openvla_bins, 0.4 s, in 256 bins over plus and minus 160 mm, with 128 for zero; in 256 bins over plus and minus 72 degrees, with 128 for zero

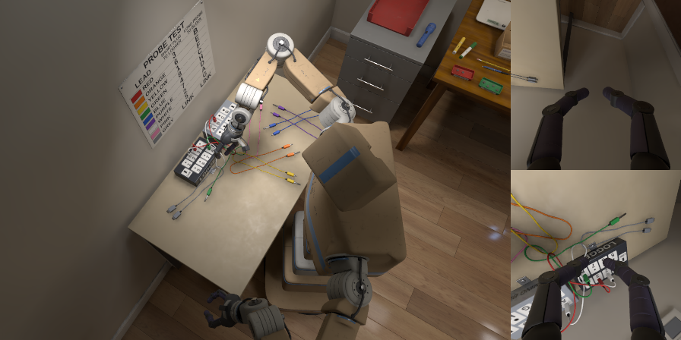R -125 -61 1422, -36 57 74, -72 34 -61, 20, tips 0 -19 146, 0 18 147. L -145 431 1153, -65 19 74, -21 89 -41, 20, tips 0 18 146, 0 -18 147. Base. Camera 1389, -2 -43 -90

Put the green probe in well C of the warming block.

116 158 130 82 165 157 41 128 128 128 128 128 128 128 128 128 128 128 128 40 128 128 128 128 128 128 128 128 128
